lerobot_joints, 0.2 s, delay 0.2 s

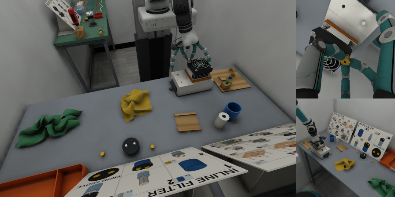R joints -4 9 144 39 18 169, 422 78 151, 20 21 -96, -92 37 -11, 14, tips 0 -15 132, 89 -29 145, 9 12 131, -10 13 133, -89 -29 145. Torso joints 774. Base. Camera 979 -234 578, -64 9 -76, 20 98 -6
{"j1.pos": -4.4, "j2.pos": 8.8, "j3.pos": 144.2, "j4.pos": 39.3, "j5.pos": 18.0, "j6.pos": 168.6, "grip.pos": 9, "thumb_x.pos": 0.0, "thumb_y.pos": -14.6, "thumb_z.pos": 132.4, "index_x.pos": 88.9, "index_y.pos": -29.1, "index_z.pos": 144.7, "middle_x.pos": 8.6, "middle_y.pos": 11.9, "middle_z.pos": 131.4, "ring_x.pos": -9.7, "ring_y.pos": 12.9, "ring_z.pos": 133.0, "little_x.pos": -88.6, "little_y.pos": -28.9, "little_z.pos": 145.1, "t1.pos": 774.0, "forward.pos": 0.0, "left.pos": 0.0, "turn_left.pos": 0.0}

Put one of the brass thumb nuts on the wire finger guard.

{"j1.pos": -4.6, "j2.pos": 8.8, "j3.pos": 144.0, "j4.pos": 38.4, "j5.pos": 18.0, "j6.pos": 165.6, "grip.pos": 9, "thumb_x.pos": 0.0, "thumb_y.pos": -15.5, "thumb_z.pos": 132.3, "index_x.pos": 88.5, "index_y.pos": -29.0, "index_z.pos": 144.9, "middle_x.pos": 8.8, "middle_y.pos": 12.1, "middle_z.pos": 131.0, "ring_x.pos": -10.6, "ring_y.pos": 13.0, "ring_z.pos": 133.1, "little_x.pos": -88.7, "little_y.pos": -29.0, "little_z.pos": 145.0, "t1.pos": 774.0, "forward.pos": 0.2, "left.pos": -0.1, "turn_left.pos": 0.0}
